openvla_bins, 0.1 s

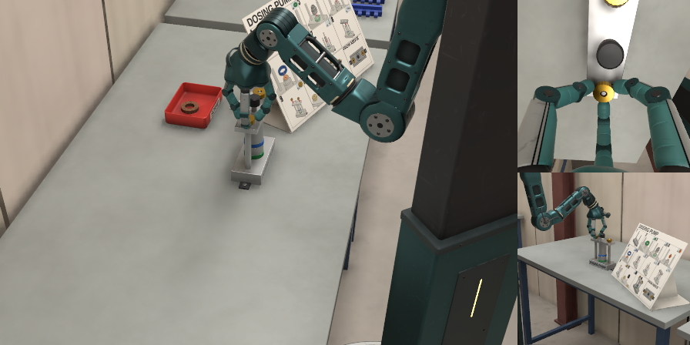R -23 -119 1620, -1 78 62, 80 38 -47, 28, tips 0 -23 153, 20 12 153, -18 10 153. Base. Camera 1075, 1 -79 -62

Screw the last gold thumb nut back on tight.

128 128 128 128 128 128 24 128 135 125 118 123 124 134 124 124 128 128 128
